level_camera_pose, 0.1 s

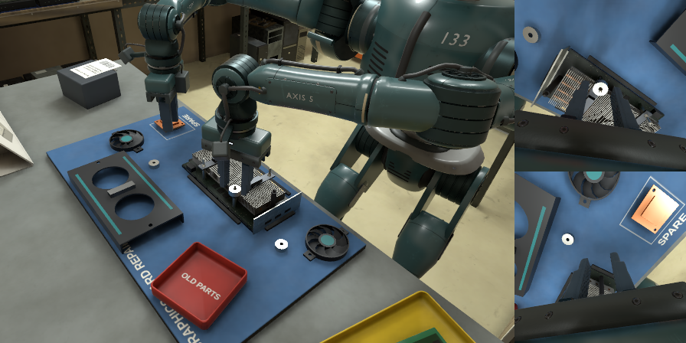R -166 448 719, 1 100 0, 12 0 99, 31. L -18 466 541, 0 100 0, -89 0 45, 34. Base. Camera 544, 3 63 78, 100 -5 0
R459612430501600500512500599031 L496617385500600500411500545034 B500500500

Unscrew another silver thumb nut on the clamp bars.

L496617385500600499446500584034
